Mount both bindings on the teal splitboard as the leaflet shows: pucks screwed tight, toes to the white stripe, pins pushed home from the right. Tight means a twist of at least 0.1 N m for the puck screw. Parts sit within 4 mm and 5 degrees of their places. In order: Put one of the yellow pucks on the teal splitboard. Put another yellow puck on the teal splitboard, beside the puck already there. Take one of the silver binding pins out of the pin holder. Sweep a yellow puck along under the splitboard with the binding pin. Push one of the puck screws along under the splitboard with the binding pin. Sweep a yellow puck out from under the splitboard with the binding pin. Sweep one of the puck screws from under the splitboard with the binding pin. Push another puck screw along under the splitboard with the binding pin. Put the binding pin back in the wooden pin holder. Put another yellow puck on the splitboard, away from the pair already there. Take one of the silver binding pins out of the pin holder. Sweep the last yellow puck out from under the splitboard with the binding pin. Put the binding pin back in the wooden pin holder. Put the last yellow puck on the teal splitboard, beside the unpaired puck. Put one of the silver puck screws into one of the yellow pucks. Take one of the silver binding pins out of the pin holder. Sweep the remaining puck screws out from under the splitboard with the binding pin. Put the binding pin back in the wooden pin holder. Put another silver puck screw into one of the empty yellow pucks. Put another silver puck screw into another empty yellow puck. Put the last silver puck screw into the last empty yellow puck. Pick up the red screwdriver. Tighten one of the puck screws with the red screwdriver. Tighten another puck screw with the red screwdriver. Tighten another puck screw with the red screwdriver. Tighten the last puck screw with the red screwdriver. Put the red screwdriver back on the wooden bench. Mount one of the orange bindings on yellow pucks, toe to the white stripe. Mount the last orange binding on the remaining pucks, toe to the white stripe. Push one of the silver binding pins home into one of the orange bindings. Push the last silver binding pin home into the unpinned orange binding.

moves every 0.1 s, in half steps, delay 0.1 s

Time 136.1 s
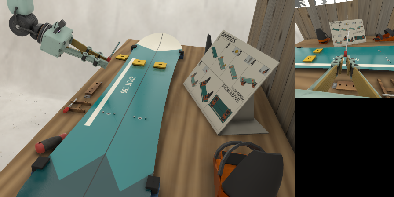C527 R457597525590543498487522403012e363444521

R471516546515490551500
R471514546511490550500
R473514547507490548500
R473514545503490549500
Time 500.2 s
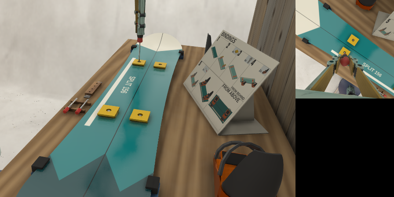C527 R493574585505600501521500402032e400433530

R499504504502578500500
R501504504502578500500
R501502504504578501500
R503502505504578499500
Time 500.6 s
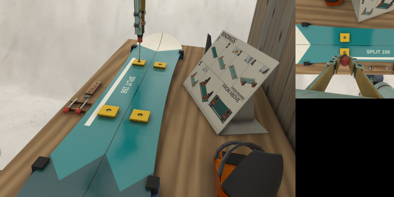C527 R493574586505600498464500407032e401434532

R503502505502578498500
R503502505502580498500
R504502503502582498500
R504502503502582498500
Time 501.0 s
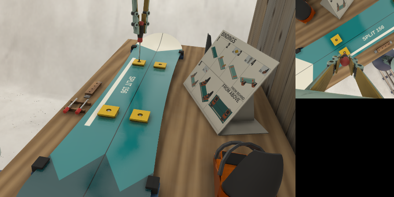C527 R493574587503600495418500442032e402436534

R506502503502582498500
R506502503502584498500
R504502499503584496500
R504502501500572498500
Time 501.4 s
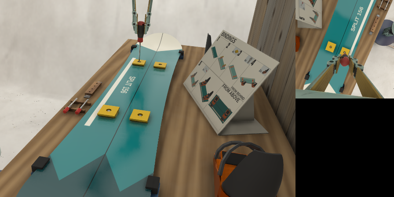C527 R494574587500600495400500501032e404438535

R504502501500540498500
hold
R500502498
hold
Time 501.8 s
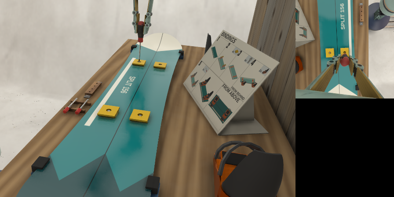C527 R495574588499600495406501534032e405438535

hold
hold
R502502500500500500500
R502502498502500500500
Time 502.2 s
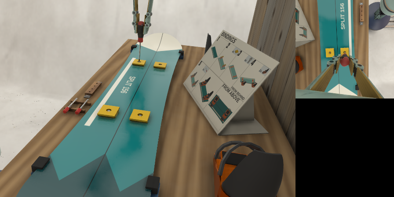C527 R495574588499600496406501534032e405438535

hold
R500502498503498496500
R500502500503498496500
R500502500
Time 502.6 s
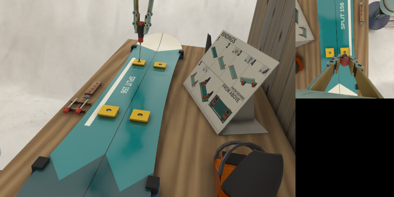C527 R495574587499600497406500534032e405437534

R500502500504500499500
hold
R500502500504498499500
R500502500504498499500
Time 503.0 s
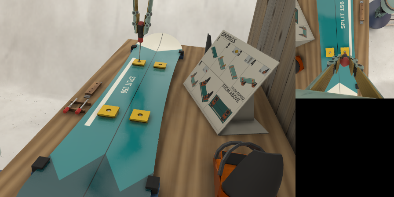C527 R495574587500600499406500534032e405437533

R500502500
R500502500504500499500
hold
R500502502500500500500
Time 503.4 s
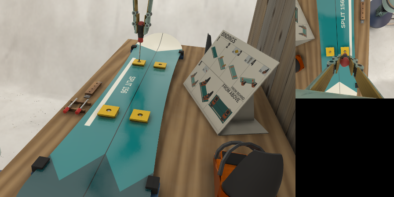C527 R495574587501600500406500534032e404436532

hold
hold
R500502498500500500500
hold
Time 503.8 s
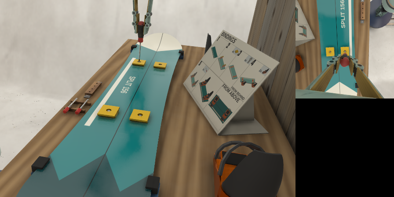C527 R495574587501600500406501534032e404436532

hold
hold
R498494502498484500500
R498486502498468498500
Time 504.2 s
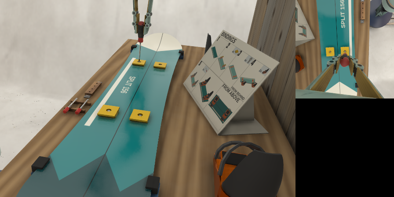C527 R495574587501600500406500534032e404436532

R498486502498446498500
R496494499500428500500
R496500499500420500500
R496498497500420500500
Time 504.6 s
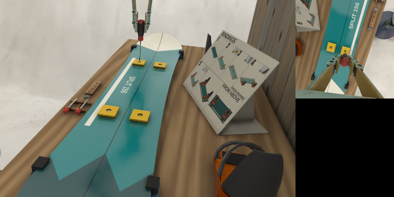C527 R494572587501600500400501497032e403435532

R498498498500420500500
R498500498500420502500
R496500497500418502500
R496498497500418500500
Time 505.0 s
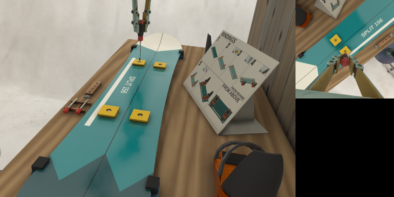C527 R494572587501600501420501441032e402435531

R498498498500418500500
R498500498500418500500
R499502496498418500500
R499500496498420500500
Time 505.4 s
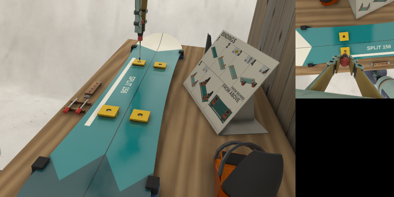C527 R493572586500600501469501405032e402435531

R501498496500420500500
R501500496500418500500
R503500496500418500500
R503500496500418500500
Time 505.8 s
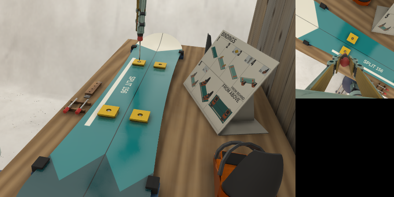C527 R493572585500600501528501404032e402435530

R503498496500418500500
R502498498500418500500
R504500499498418500500
R504500499498420500500
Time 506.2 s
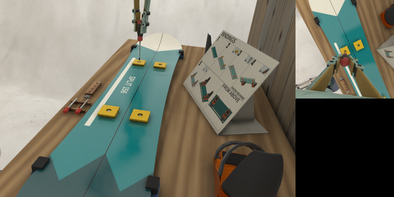C527 R493572585499600501583501444032e403435531

R504500499500420500500
R502500498500418500500
R504500501500418500500
R504500501500418500500
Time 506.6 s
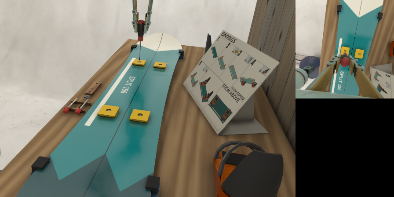C527 R494572585499600500600501494032e404435531

R504500501500418500500
R502500500500420500500
R502500502500420498500
R502500502500418498500
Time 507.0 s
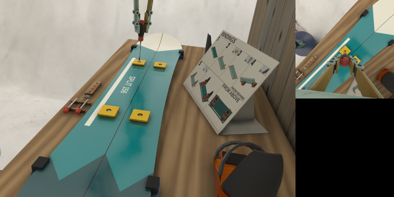C527 R495572585499600499585501552032e404436531

R502500502500418500500
R501498504500418500500
R501502504500428500500
R502512502500458500500
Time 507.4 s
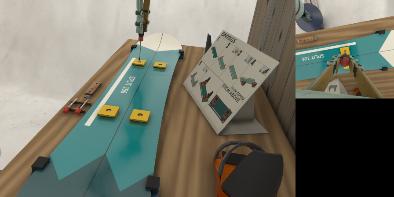C527 R496572585500600499540501592032e404436531

R500518500500498500500
R500514498500540500500
R499506496500570500500
R499506496500582500500
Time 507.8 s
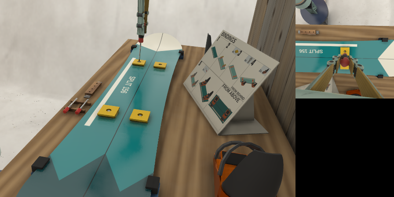C527 R496574586500600499534500594032e405436532

R496506497500584500500
R496506497500584500500
R498506498500584502500
R498506498502584502500
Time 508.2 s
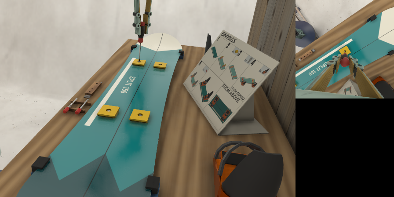C527 R495574585500600499582500558032e404436531

R496506499502584500500
R496506501500586500500
R496506501500586500500
R496506501502584502500
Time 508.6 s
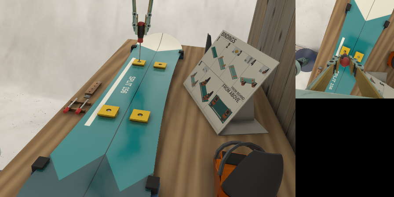C527 R494574585500600500600500499032e404436531

R496506501502584500500
R498506502502584502500
R495506503502584502500
R495506503502584500500
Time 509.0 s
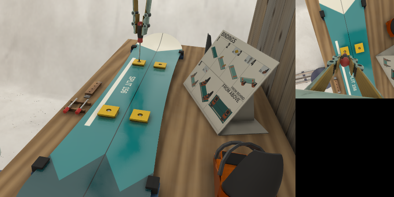C527 R494574585500600500581500442032e404435531

R495506503502584500500
R497506504502584502500
R499506504502584502500
R499506506502586502500
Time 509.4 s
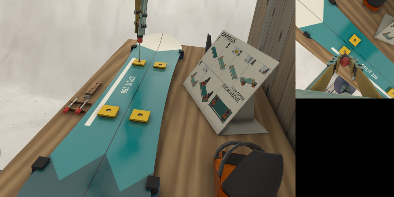C527 R493574585501600500533500406032e403435531

R499506506502586500500
R499506504502584500500
R501506504502582500500
R501506504504582501500
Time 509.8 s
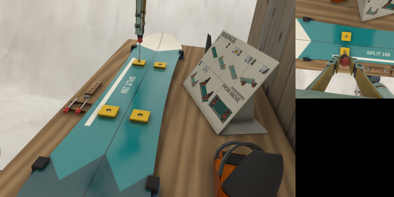C527 R493574586501600500472500404032e403435532

R501506504502582498500
R501506504502582498500
R503506505502584498500
R506506503502584498500
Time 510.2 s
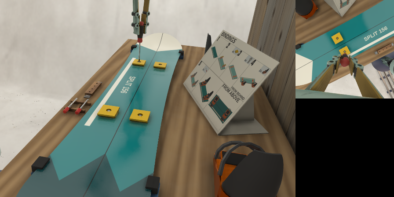C527 R493574587501600500423500437032e403436532

R506506503502584498500
R506506503502584498500
R504506501503586496500
R504506501503586496500
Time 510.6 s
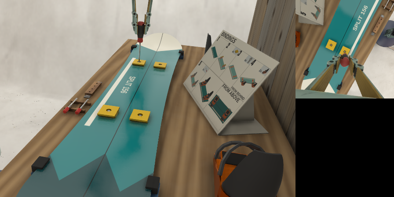C527 R494574587500600499400500493032e404436533

R504506501500574498500
R504506501500542498500
R502506500500514498500
hold
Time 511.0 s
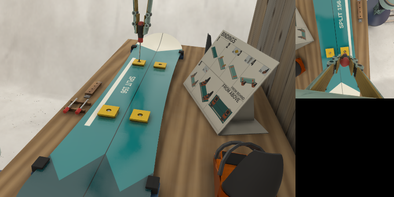C527 R495574587500600499409501541032e404437533

hold
R500496500500486500500
R500486500500470500500
R498486500500448500500
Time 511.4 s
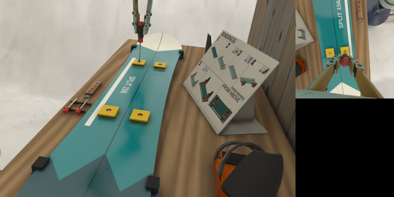C527 R495574587501600500408501538032e404436532

R496492499498428500500
R498500500498420500500
R496498499500418500500
R496500499500418500500
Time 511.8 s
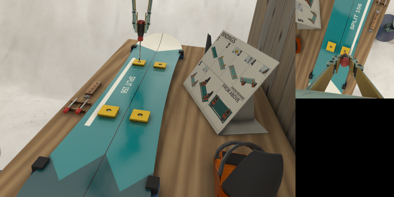C527 R494572587501600499400501491032e403435532

R496500499500420500500
R498500498500420500500
R499498496500418502500
R498498498500418502500
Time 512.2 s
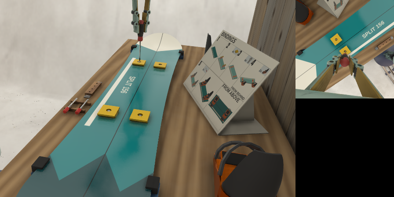C527 R493572587501600500423501436032e402435532

R498500498498420500500
R498500498498420500500
R499500496500418500500
R499500496500418500500
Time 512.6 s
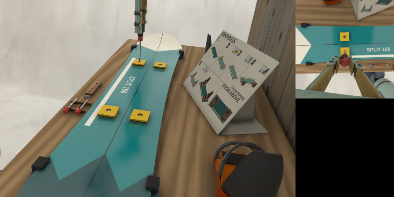C527 R493572586501600500474500403032e402435531

R499498496500418500500
R501498496500418500500
R503500496500418500500
R503500496500420500500
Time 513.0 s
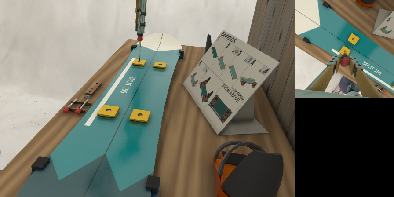C527 R493572585501600501535500406032e402434530

R502500498498420500500
R503500496498418500500
R502500498500418500500
R504500499500418500500
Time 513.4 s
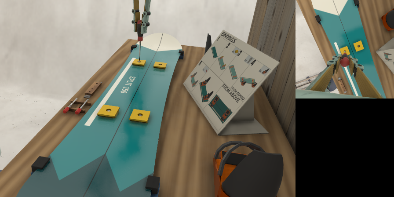C527 R493572585500600500582500443032e403435531

R504498499500418500500
R504500499500418500500
R504498501500418500500
R504500503500420498500
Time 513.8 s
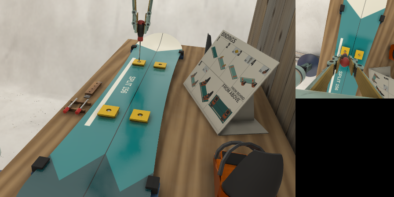C527 R494572584499600500600501501032e404435530

R504500501500420500500
R502500500500418500500
R504500503500418500500
R502500502500418500500
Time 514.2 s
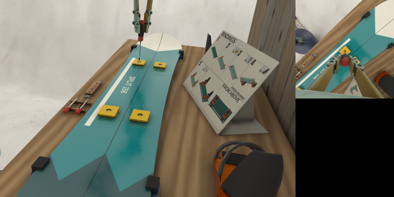C527 R495572585500600500582500558032e404436531

R502500502500418500500
R502504502500428500500
R502512502500460500500
R500518500500498500500
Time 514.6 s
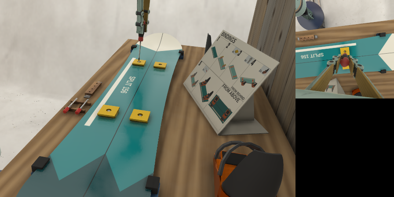C527 R495572585500600500536500593032e405436531

R498512500500540500500
R496506497500568498500
R498506498500582500500
R498506498502584500500
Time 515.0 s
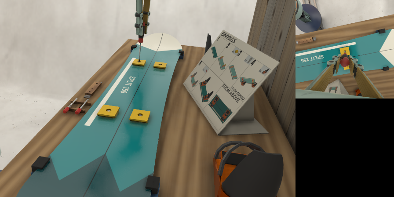C527 R495574585500600500555500584032e405436532

R498506498502584500500
R496506499502584500500
R498506500500584500500
R498506500500584500500
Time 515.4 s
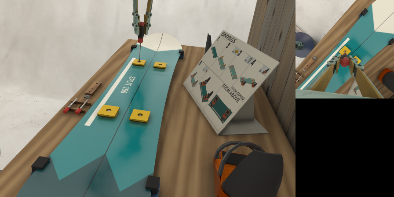C527 R495574585500600500593500536032e404436531

R496506499502584500500
R496506499502584500500
R496506501500584500500
R497506504500584500500
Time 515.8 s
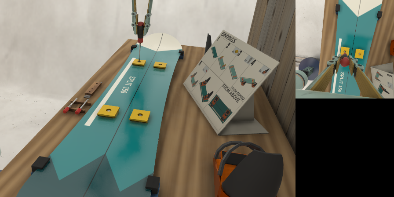C527 R494574584500600501597500476032e404435531

R497506504500584500500
R498506502502584500500
R498506502502584500500
R497506504502584500500
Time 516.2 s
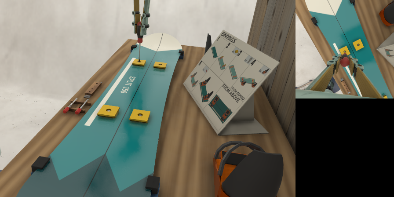C527 R493574585500600500566500424032e403435531

R497506506502584500500
R499506506502584500500
R499506504502584500500
R501506504502582500500
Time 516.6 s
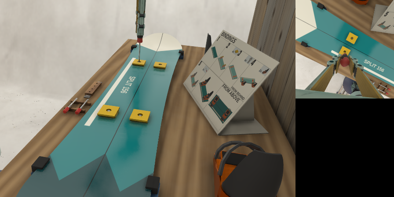C527 R493574586501600500502500400032e403435532

R501506504502582500500
R501506504502584500500
R501506504502584498500
R501506504502584498500
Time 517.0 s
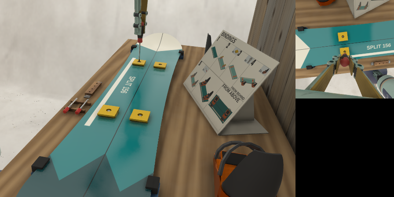C527 R493574586501600499445500417032e403436532

R503506505502584498500
R506506503502584500500
R506506501504584499500
R504506501502584498500
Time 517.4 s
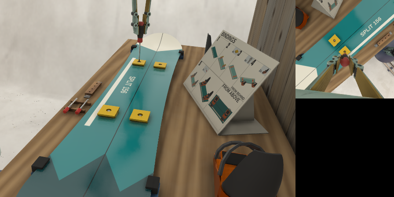C527 R494574587500600499410500457032e404436533

R504506501502584498500
R506506501500584498500
R504506501500584498500
R504506501500570498500
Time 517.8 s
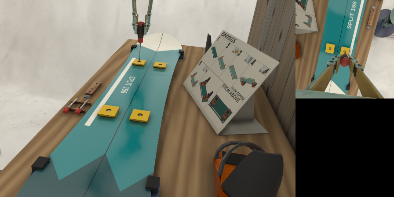C527 R494574587500600499401500517032e404437533

R502506500500538498500
hold
hold
R500496500500488500500
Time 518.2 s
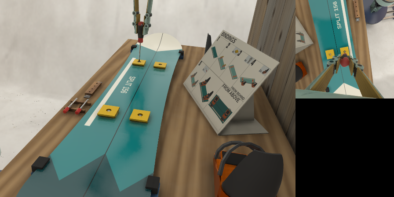C527 R495574587500600499412500547032e405437533

R500488500500470500500
R498486500500446500500
R496492501500428500500
R496500501498420500500
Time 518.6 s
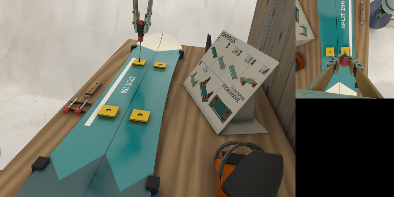C527 R495572587500600499404500526032e404436532

R496500499498418500500
R496500499500420500500
R498498498500420500500
R498498498500418500500
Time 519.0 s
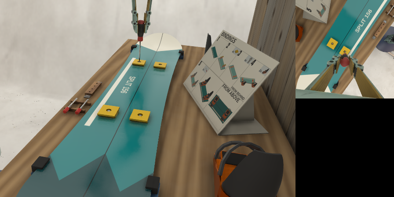C527 R494573587501600499408501460032e403435532

R496498497500418500500
R496500497500418500500
R498500498500418500500
R499500496498418502500
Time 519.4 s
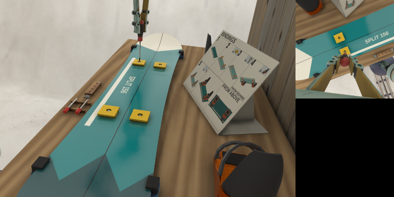C527 R493572587502600500442501419032e402435532

R499498496498420500500
R499500496500420500500
R499498496500418500500
R501500496500418500500
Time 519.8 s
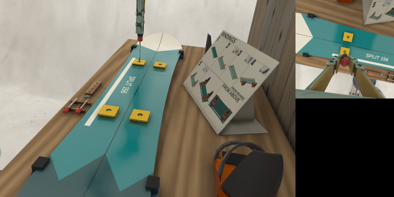C527 R493572586502600500498500400032e402434531

R502500498500418500500
R503500496500418500500
R503500496498418500500
R503498496498418500500
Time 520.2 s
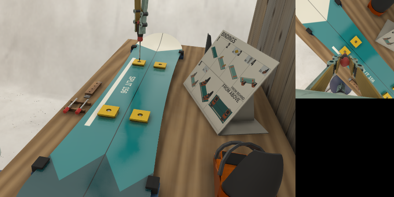C527 R493572585501600501562500422032e402434530

R502500498500420500500
R504500499500420500500
R504500499500418500500
R504500499500418500500
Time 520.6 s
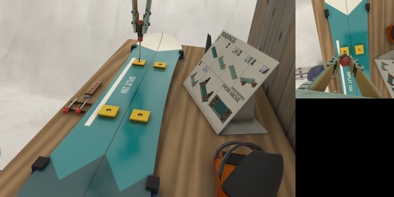C527 R494572585501600501593500464032e403434530

R504500499500418500500
R504498501500418500500
R504498501500418500500
R504500503500418500500
